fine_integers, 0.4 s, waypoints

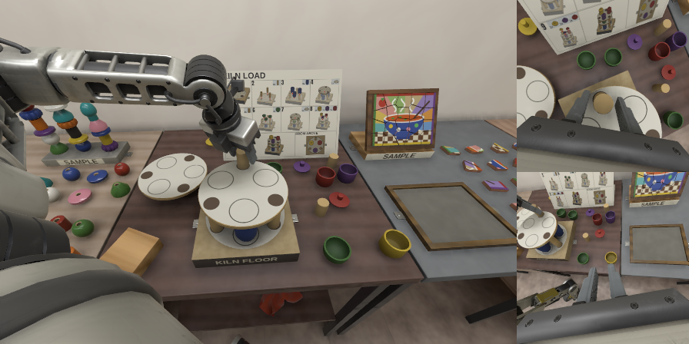R 399 -166 275, 41 50 -77, 77 -64 -1, 19. L 428 285 166, 39 0 -92, 0 -100 0, 47. Base. Head 32 43. Camera 111 44 472, 63 39 -68, 53 -85 0
39907,-16614,27510,-24466,-11478,-8854,1932,42792,28473,16615,30784,15,6200,4657,0,0,0,5548,7418

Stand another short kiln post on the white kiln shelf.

39906,-16612,27512,-24465,-11479,-8855,1932,42728,27954,20278,30793,9,6186,4657,4,-1,-3,5560,7392
